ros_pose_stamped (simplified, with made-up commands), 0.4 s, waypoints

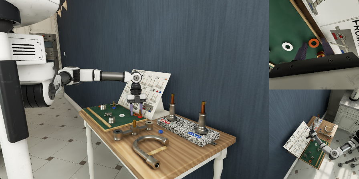R 778 -53 25, -1 0 -100, 71 -71 0, 47. Base. Camera -14 -577 372, 81 55 -20, 56 -83 -1
pose: {position: {x: 0.7776, y: -0.0532, z: 0.0253}, orientation: {x: -0.924, y: -0.383, z: 0.004, w: 0.001}}
gripper: {position: 0.0466}
base: {forward: 0.0000, left: 0.0000, turn_left: 0.000}

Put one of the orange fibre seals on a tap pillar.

pose: {position: {x: 0.7775, y: -0.0532, z: 0.0247}, orientation: {x: -0.924, y: -0.384, z: 0.004, w: 0.001}}
gripper: {position: 0.0066}
base: {forward: -0.0001, left: 0.0000, turn_left: 0.000}
